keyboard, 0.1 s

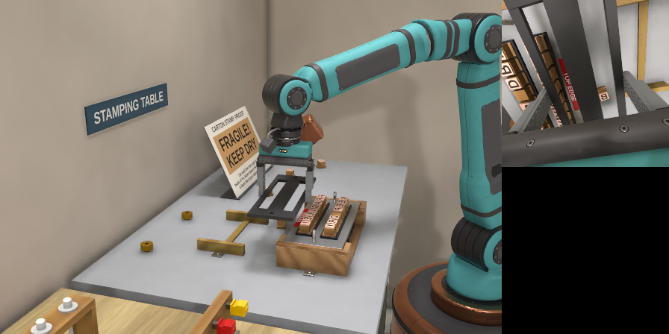R 72 409 1129, -1 100 0, -96 -1 29, 96. Camera 527, 0 29 96, 100 1 0

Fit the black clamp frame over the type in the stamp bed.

> d19 f1 s1 e1 x9
